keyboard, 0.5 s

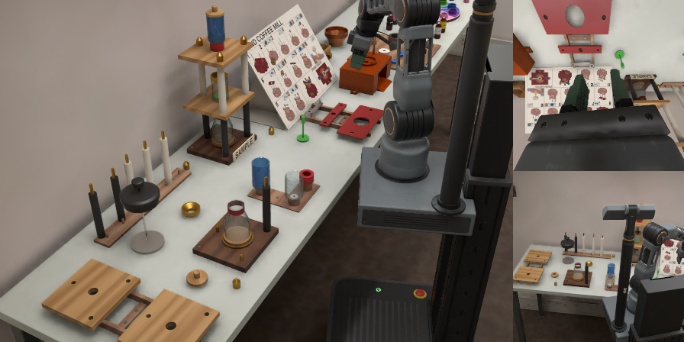R 305 903 1924, -17 98 6, -32 1 -95, 38. Base. Camera 2006, -1 57 82, 100 3 0

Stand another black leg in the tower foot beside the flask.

B -9 -1 15.5
